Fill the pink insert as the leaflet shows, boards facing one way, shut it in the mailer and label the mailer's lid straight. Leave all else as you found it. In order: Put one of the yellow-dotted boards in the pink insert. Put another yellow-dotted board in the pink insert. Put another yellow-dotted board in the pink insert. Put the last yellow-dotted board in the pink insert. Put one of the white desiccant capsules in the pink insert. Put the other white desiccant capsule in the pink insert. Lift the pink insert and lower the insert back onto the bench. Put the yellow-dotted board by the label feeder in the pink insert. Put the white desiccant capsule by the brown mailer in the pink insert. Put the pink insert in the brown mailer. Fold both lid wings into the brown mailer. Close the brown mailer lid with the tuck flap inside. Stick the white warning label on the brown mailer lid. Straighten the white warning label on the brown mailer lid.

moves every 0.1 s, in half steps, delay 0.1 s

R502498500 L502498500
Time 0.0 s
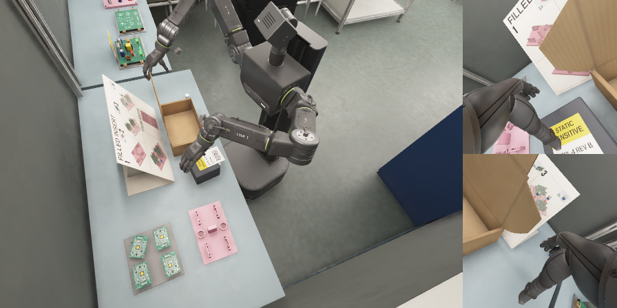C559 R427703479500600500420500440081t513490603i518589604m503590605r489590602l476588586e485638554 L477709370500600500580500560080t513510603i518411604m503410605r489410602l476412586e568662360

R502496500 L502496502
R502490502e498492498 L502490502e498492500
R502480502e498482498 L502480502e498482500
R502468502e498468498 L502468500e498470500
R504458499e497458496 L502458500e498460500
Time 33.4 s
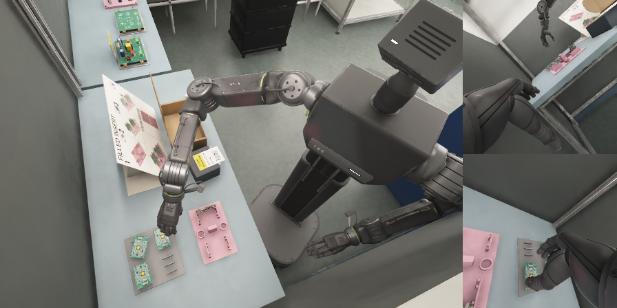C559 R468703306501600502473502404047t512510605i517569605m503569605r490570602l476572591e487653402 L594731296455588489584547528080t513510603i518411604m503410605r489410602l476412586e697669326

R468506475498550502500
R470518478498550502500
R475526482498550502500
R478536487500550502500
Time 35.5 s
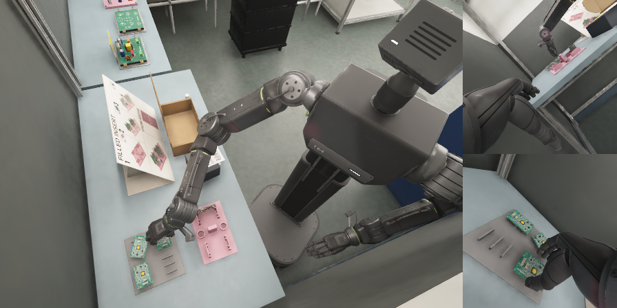C559 R455729299500600500408500461047t512510605i517569605m503569605r490570602l476572591e497672380 L594731296455588489584547528080t513510603i518411604m503410605r489410602l476412586e697669326

R501530504
R498520500
R494512499
R491510497
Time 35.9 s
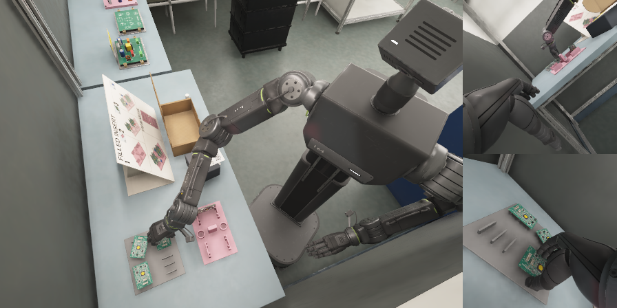C559 R455734300500600500408500461047t512510605i517569605m503569605r490570602l476572591e499673379 L594731296455588489584547528080t513510603i518411604m503410605r489410602l476412586e697669326

R491510497
R493510497
hold
hold
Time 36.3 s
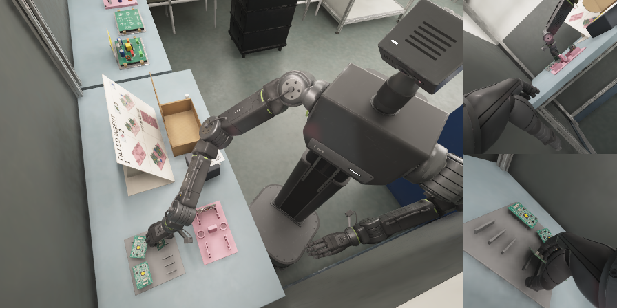C559 R453736299500600500408500461047t512510605i517569605m503569605r490570602l476572591e499674378 L594731296455588489584547528080t513510603i518411604m503410605r489410602l476412586e697669326

hold
hold
R500498502498498500500t500506500i500494500m500494500r500494500l500493500
Rt500511500i500489500m500489500r500489500l500487500
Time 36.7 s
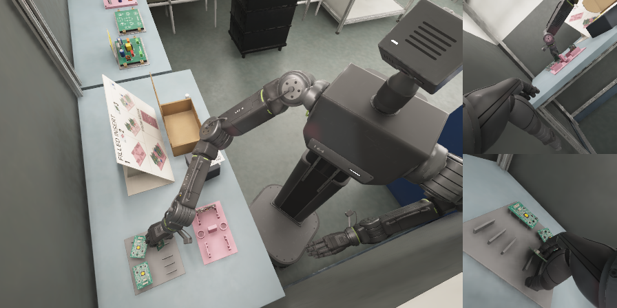C559 R453737299500600500408500461047t512510605i517569605m503569605r490570602l476572591e499674377 L594731296455588489584547528080t513510603i518411604m503410605r489410602l476412586e697669326

R498496500t500512500i500488500m500488500r500488500l500486500
R496496501t500512500i500490500m500488500r500488500
R494496499t500501499i500499499m500501499r500496500l501499500
R494496499500500502500t501502498i500499499m500502499l501500500
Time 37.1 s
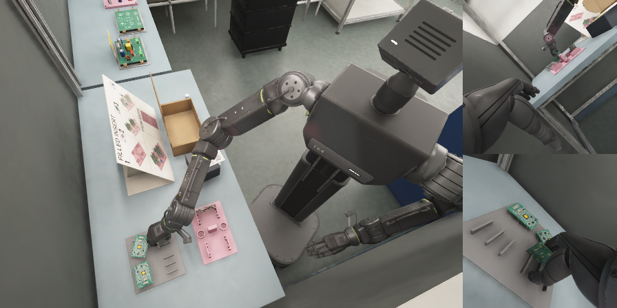C559 R452736299500600499408500460024t512521605i517558606m503558606r490558603l476558591e499674378 L594731296455588489584547528080t513510603i518411604m503410605r489410602l476412586e697669326

R493496497t501508497i500496499m500500499r500497499l501500500
R493496497t501513497i500491499m500494499r500497499
R493496497r500498499
R494496499t499496502i500499501m500498501r500498500l500496500
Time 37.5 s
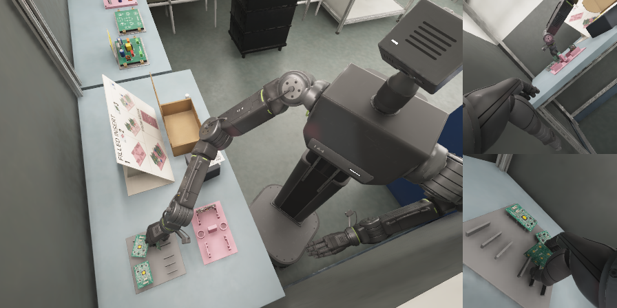C559 R451736298500600500408499460014t513529602i517554605m503557604r490554602l477558591e499673377 L594731296455588489584547528080t513510603i518411604m503410605r489410602l476412586e697669326

R492492499t499494503i500501501m500497501
R490486502t500495502m500501501
R488486502t501505499i500496499m500498500
R490488504t500501500i500499500
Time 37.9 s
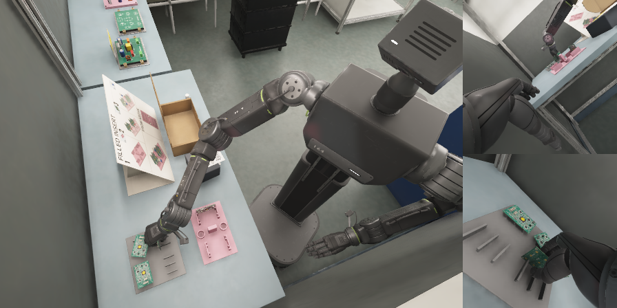C559 R449735298499600500408499460013t512527604i518552605m503553605r490552602l477554591e498673376 L594731296455588489584547528080t513510603i518411604m503410605r489410602l476412586e697669326

R494490503t500504499i500498499
R496486503t499497501i500502501m500499500
R498480502
R500474502
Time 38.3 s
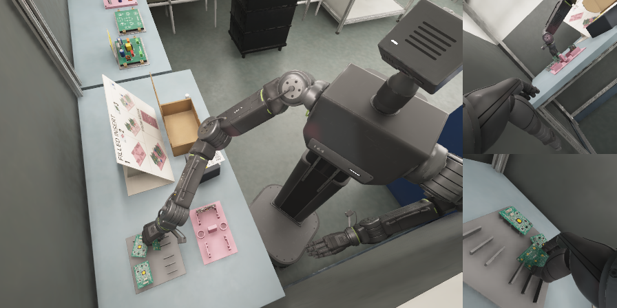C559 R448733298499600500408499460008t513530604i518550605m503552605r490552602l477554591e498672376 L594731296455588489584547528080t513510603i518411604m503410605r489410602l476412586e697669326

R502478502
Rt500499500
hold
hold
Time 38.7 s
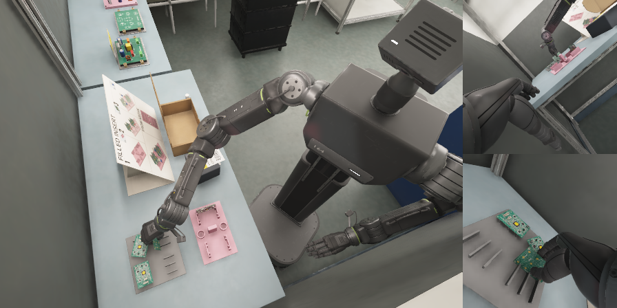C559 R448730298499600500408499460012t512527604i518552606m503552605r490552602l477554591e497671377 L594731296455588489584547528080t513510603i518411604m503410605r489410602l476412586e697669326

hold
Rt500505500i500493499m500495500r500495500l500496500
hold
Ri500494500m500495500r500495500l500496500
Rt500505500i500495500m500495500r500495500l500496500
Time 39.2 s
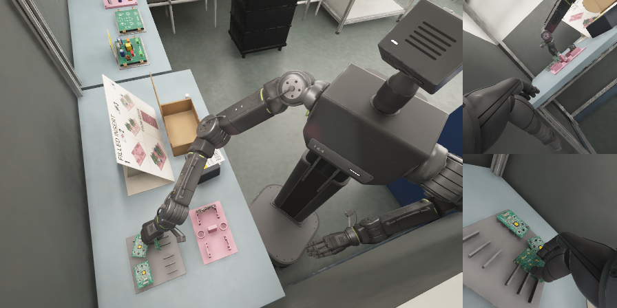C559 R448730298499600500408499460004t512531604i518546605m503548605r490548602l477550591e497671377 L594731296455588489584547528080t513510603i518411604m503410605r489410602l476412586e697669326

Rt500504500i500496500m500495500r500495500l500496500
Rm500495500l500496500
Rt501504498i500497499m501500499r500495500l500493500
Rt501510496i500496498m501500498
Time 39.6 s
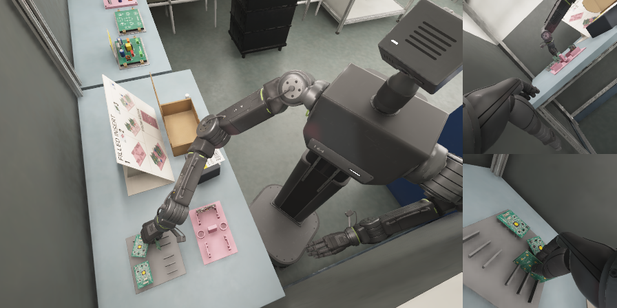C559 R448730298499600500408499460000t512532605i518544606m503545606r490544602l477546592e497671377 L594731296455588489584547528080t513510603i518411604m503410605r489410602l476412586e697669326

Rt502513494i499495497m501499498r500498499
Ri499494497m500498499r500498499
R502482502500498500500t501511496i499492497m500497499
R505454503500496500500r500499499
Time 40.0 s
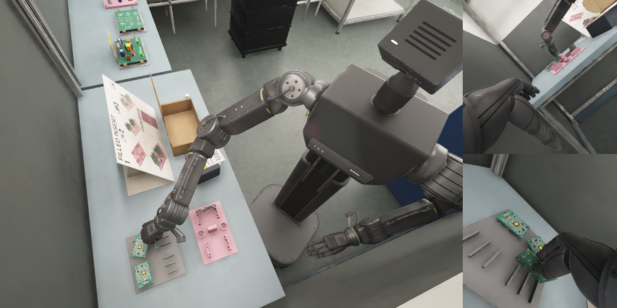C559 R448730298499600500408499460000t513534604i517544605m504545605r489542602l477541592e497671377 L594731296455588489584547528080t513510603i518411604m503410605r489410602l476412586e697669326

R513434508500486500500r501498499
R528430514498474500500e474470553
R542440520498460500500t500511496r500499500
R550454525498452500500
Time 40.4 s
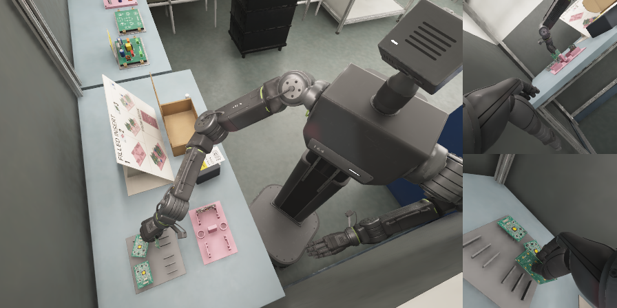C559 R450722299499600499411499455000t513533604i518544605m504544605r490541602l477541592e494669382 L594731296455588489584547528080t513510603i518411604m503410605r489410602l476412586e697669326

R555466526500448500500
R555474526500448498500
R552480524498448498500
R552482524498448498500
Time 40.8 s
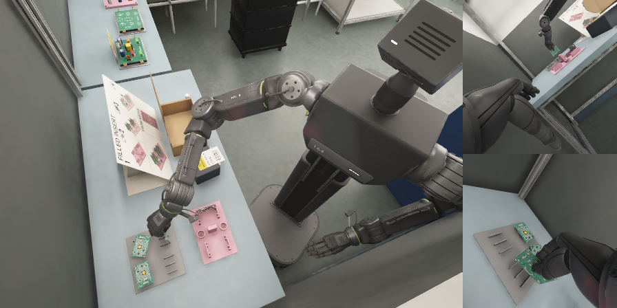C559 R458716303499600499426498432000t513533604i518544605m504544605r489541602l477541592e491663393 L594731296455588489584547528080t513510603i518411604m503410605r489410602l476412586e697669326

R553486526498448500500
R553486526498448500500
R553488526498448500500
R552490524498448498500
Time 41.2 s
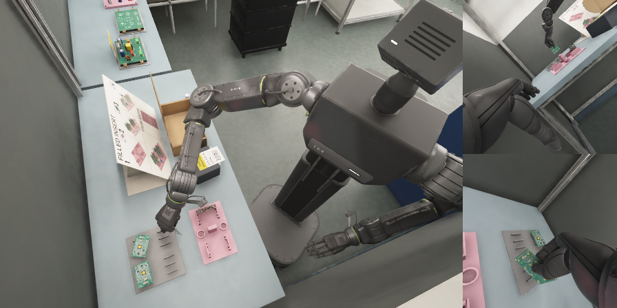C559 R466713306499600497449497414000t513533604i518544605m504544605r489541602l477541592e490658401 L594731296455588489584547528080t513510603i518411604m503410605r489410602l476412586e697669326

R552490524498446498500
R552490524498446498500r501498499
R552490524498448500500
R552492524498448500500
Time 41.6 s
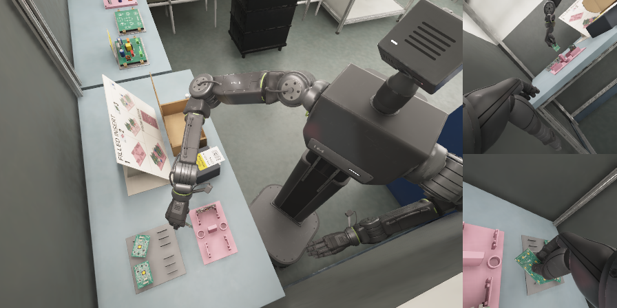C559 R474712310500600496476496403000t513533604i518544605m504544605r489541602l477541592e489653407 L594731296455588489584547528080t513510603i518411604m503410605r489410602l476412586e697669326

R552494524498448500500
R552496524498448500500
R552498524500448500500
R552500524500448500500
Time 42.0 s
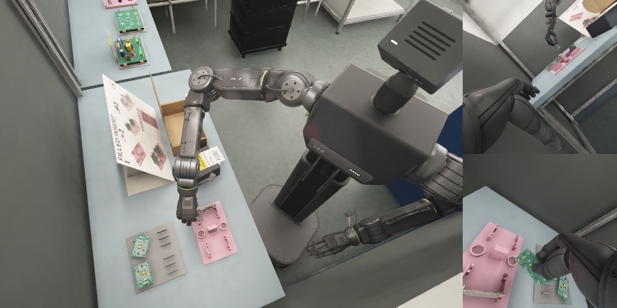C559 R482711314500600495505495400000t513533604i518544605m504544605r490541602l477541592e488649410 L594731296455588489584547528080t513510603i518411604m503410605r489410602l476412586e697669326

R554506524498448500500
R554512524498448500500
R548528521498454498500
R535550517500464498500
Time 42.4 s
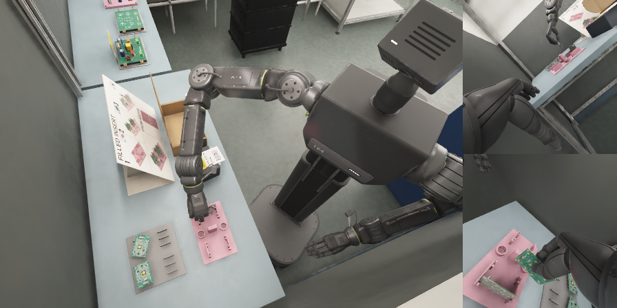C559 R491711318501600495534495406000t513533604i518544605m504544605r490541602l477541592e489648412 L594731296455588489584547528080t513510603i518411604m503410605r489410602l476412586e697669326

R522554511500478500500
R513540504500488500500
hold
hold
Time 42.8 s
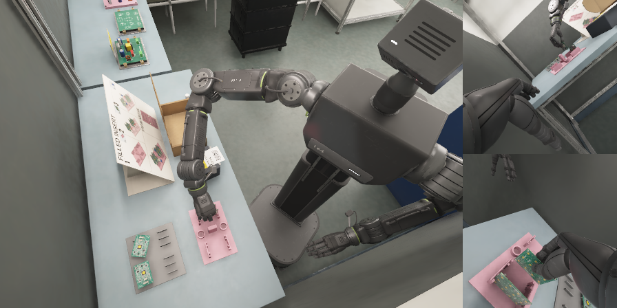C559 R495719320502600495549494413000t513533604i518544605m504544605r490541602l477541592e490652410 L594731296455588489584547528080t513510603i518411604m503410605r489410602l476412586e697669326

hold
hold
R500506500
R500514500500502498500
R500520500
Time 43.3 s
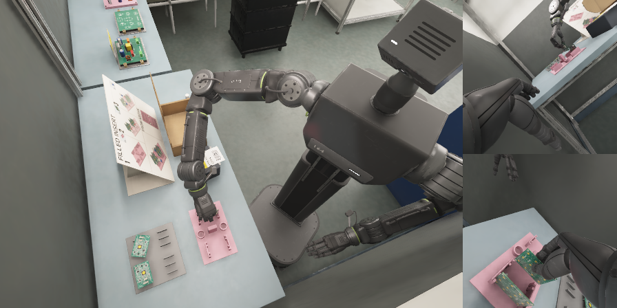C559 R495720320502600495549494413000t513533604i518544605m504544605r490541602l477541592e490652410 L594731296455588489584547528080t513510603i518411604m503410605r489410602l476412586e697669326

R500524500500502498500
R502526502
R502530502
R502534500
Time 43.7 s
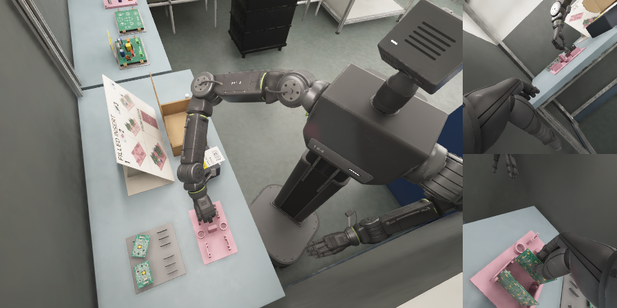C559 R495724320503600495548494413000t513533604i518544605m504544605r490541602l477541592e490654409 L594731296455588489584547528080t513510603i518411604m503410605r489410602l476412586e697669326

R500538500
R502528500
R502516502
hold
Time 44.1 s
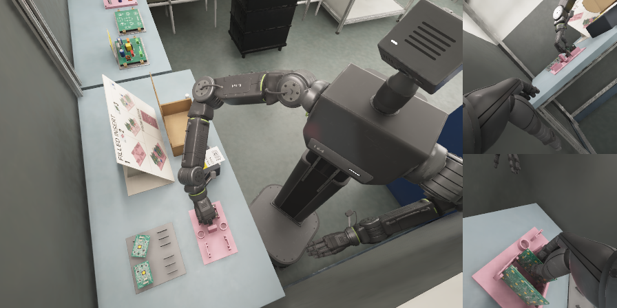C559 R495729320504600494548493413000t513533604i518544605m504544605r490541602l477541592e492657408 L594731296455588489584547528080t513510603i518411604m503410605r489410602l476412586e697669326

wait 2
Rt499508497i500494498m500499500r500499499
Rt500503499i500498499r500499500
Rt500499500i500501500m500501500r500501500l500501500
Rt500499500r500502500l500502500
Rt500498500i500502500m500502500r500503500l500503500
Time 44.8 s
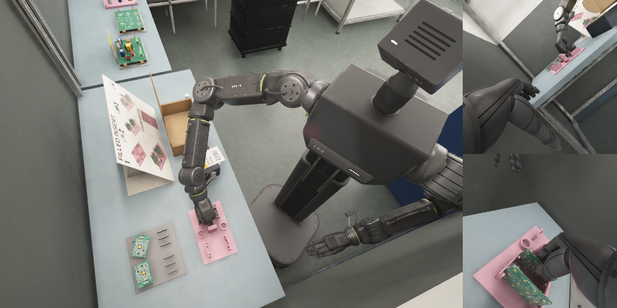C559 R495730320503600495548494413000t513532604i518544606m504545605r490541602l477541591e492657408 L594731296455588489584547528080t513510603i518411604m503410605r489410602l476412586e697669326

Rt500498500i500503500m500503500r500503500l500503500
Rt500494500i500507500m500506500r500507500l500505500
Rt500495500i500507500m500506500r500507500l500510500
Rt500497500r500508500
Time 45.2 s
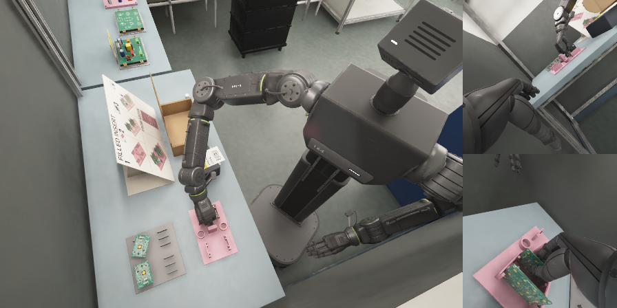C559 R495730320503600495548494413006t513530604i518548606m504548605r490545602l477544591e492657408 L594731296455588489584547528080t513510603i518411604m503410605r489410602l476412586e697669326

Rt500499500
R502494500l500504500
R502470500
R500440500
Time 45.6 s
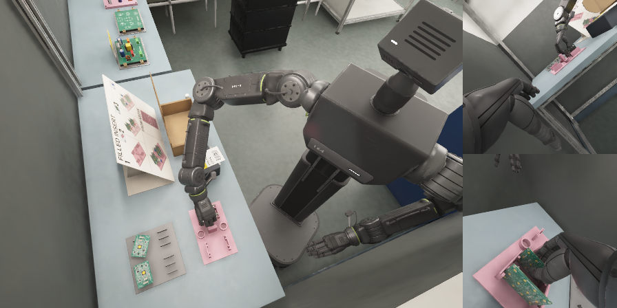C559 R495730320503600495548494413014t513526604i518553606m504552605r490553602l477554591e491657408 L594731296455588489584547528080t513510603i518411604m503410605r489410602l476412586e697669326

R500412500e482450517
R502402500500500498500
R502426500
R504458499
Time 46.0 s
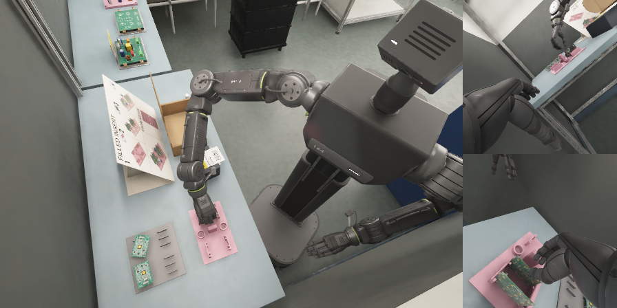C559 R495717320503600494548493412014t513526604i518553606m504552605r490553602l477555591e489649411 L594731296455588489584547528080t513510603i518411604m503410605r489410602l476412586e697669326

R502484500
hold
hold
hold
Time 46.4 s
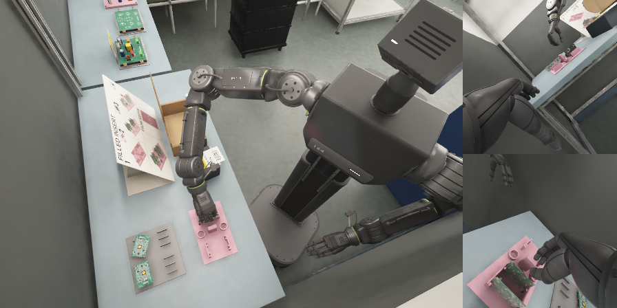C559 R495713320504600494548493412014t513526604i518553606m504552605r490553602l477555591e489648411 L594731296455588489584547528080t513510603i518411604m503410605r489410602l476412586e697669326

B504499500
B516495500
B530491500
B539488500
